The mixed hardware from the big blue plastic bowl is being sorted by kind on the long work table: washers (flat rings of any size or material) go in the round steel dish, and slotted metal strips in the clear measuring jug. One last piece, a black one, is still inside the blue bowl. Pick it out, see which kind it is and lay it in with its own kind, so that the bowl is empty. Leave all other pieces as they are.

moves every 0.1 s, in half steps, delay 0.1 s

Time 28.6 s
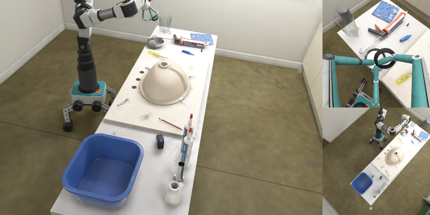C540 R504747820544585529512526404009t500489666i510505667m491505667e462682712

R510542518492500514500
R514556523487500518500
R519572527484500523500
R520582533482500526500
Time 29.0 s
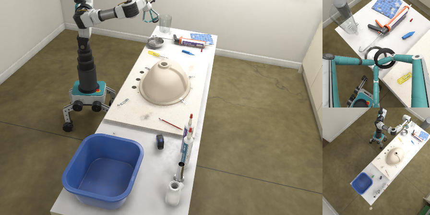C540 R505754822538589525511523403009t500489666i510505667m491505667e464685717

R520592533483500529500
R519596530483500529500
R516594524482500526500
R512590519483500525500
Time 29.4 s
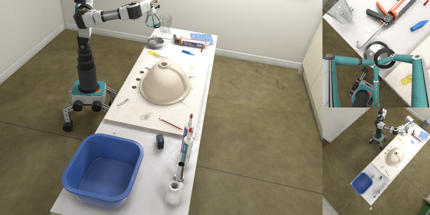C540 R508769826522596515508514401009t500489666i510505667m491505667e469694730

R508582514485500521500
R504576509487500518500
R503564507491500515500
R500554504492500514500
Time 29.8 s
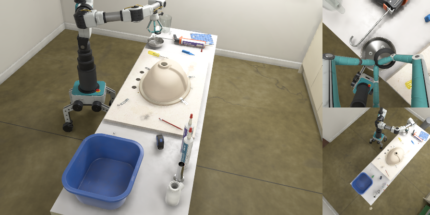C540 R509786828507600505506504400009t500489666i510505667m491505667e471706743

R501542503494500510500
R499532502493500508500
R499520502
hold
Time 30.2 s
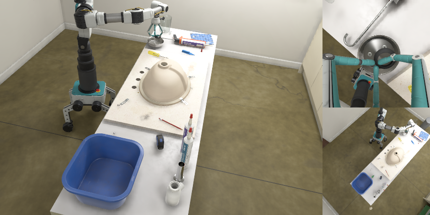C540 R509794828501600501506501400009t500489666i510505667m491505667e471711748

hold
hold
R496510502
R496522502
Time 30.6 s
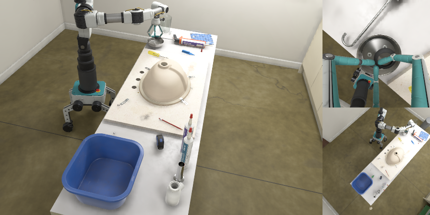C540 R509794828500600500506500400009t500489666i510505667m491505667e471711748

R496540502
R498548503
R499552502
R497546501500500500500
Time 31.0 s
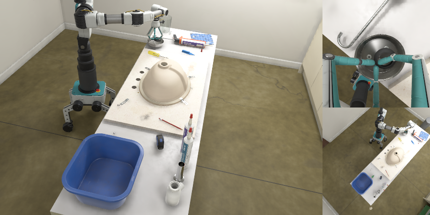C540 R509802829500600500506500400009t500489666i510505667m491505667e471715749

R497538501
R497528501
R499518502
R497512501
